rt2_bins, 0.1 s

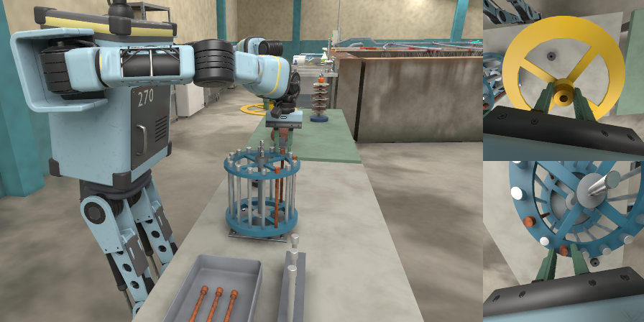R 476 87 239, 0 0 -100, -100 -2 0, 28. L 393 361 325, -1 0 -100, 33 95 0, 37. Base. Camera 560 -950 571, -20 92 -34, 98 20 -1

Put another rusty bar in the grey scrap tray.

0 127 128 127 128 128 128 190 128 128 128 128 128 128 191 128 128 128
